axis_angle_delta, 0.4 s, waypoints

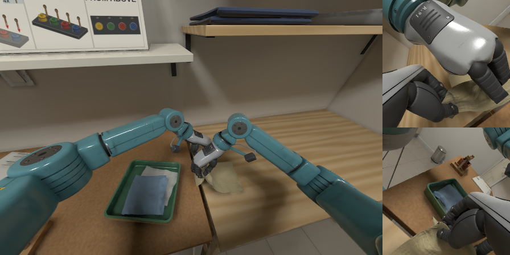R 438 -118 108, 0 0 -100, -4 100 0, 0, tips 16 41 123, 21 57 125, 5 54 125. L 520 -129 108, 0 0 -100, -3 100 0, 0, tips 16 -34 125, 21 -48 125, 3 -46 125. Base. Head -12 38. Camera 185 -18 536, 77 -16 -62, -21 -98 0

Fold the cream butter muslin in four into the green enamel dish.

right position: -0.2 2.1 2.1; rotation: 0.02 -0.06 -1.00 0.5; thumb: 0.3 2.4 -1.1; index: -0.1 -1.9 -0.8; middle: 0.0 -0.9 -0.5
left position: -0.3 2.0 2.2; rotation: 0.09 0.02 -1.00 0.4; thumb: 0.3 -3.3 -1.5; index: -0.3 2.0 -1.0; middle: 0.2 0.9 -0.5
base: 0.0 0.0 0.0
head: -0.1 0.0
